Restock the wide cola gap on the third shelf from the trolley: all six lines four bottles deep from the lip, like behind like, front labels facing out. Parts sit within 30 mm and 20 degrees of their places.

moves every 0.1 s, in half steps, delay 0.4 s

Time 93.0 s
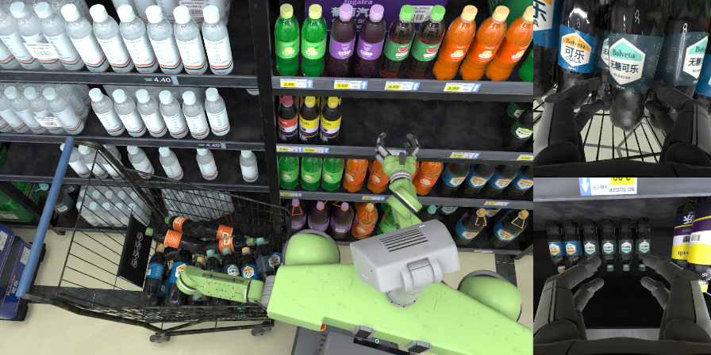C562 R584809440507525597400500508059t518463647i518537647m482537646r482463646e601836320 L425940357514599510596484522065t518547646i518465646m482465646r482545646e489865336

Lt500498501i500494501m500496501r500497501
Lm500496501r500499501
Lt501500500i500496500m500498500
Lm500498500r500502500
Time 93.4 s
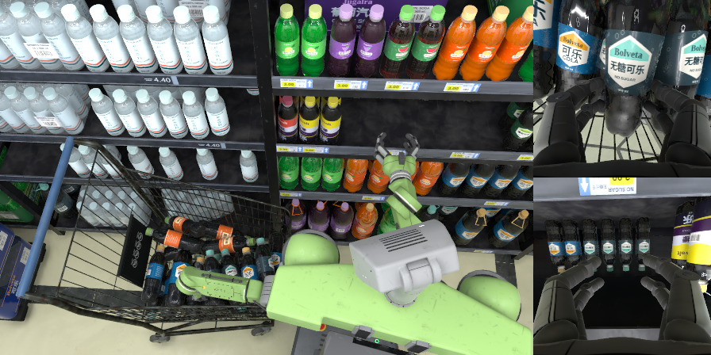C562 R583809440507525597400500508059t518463647i518537647m482537646r482463646e601836320 L424942357514599510596484522062t518545646i518467646m482465646r482542646e488864336

Lt501496500i500503499m500504499r500496500
Lt500483498i500522496m500522496r500479496
L507506504t500482498i500523495m500523495r500478496
Lt500478497i500522495m500528494r500476495
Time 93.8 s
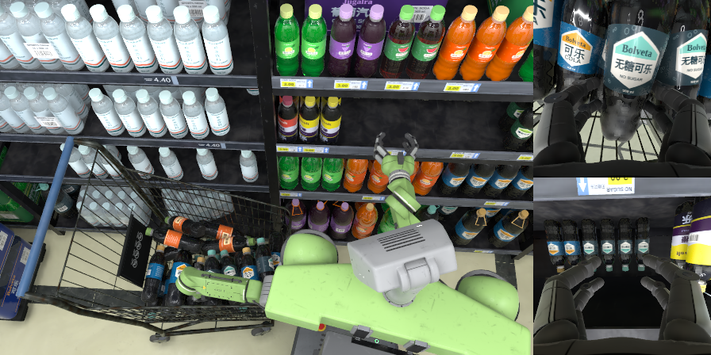C562 R582809440507525597400500507059t518463647i518537647m482537646r482463646e601836320 L423943357514599509596485522067t518544646i518461647m482460647r482540646e489865336

L507506504i500523494m500529493r500475494
Lt500478496i500524494m500531492r500474493
L505502504t500477496i500526493m500532492r500473493
L506488502t500476495i500527492m500534491r500472492
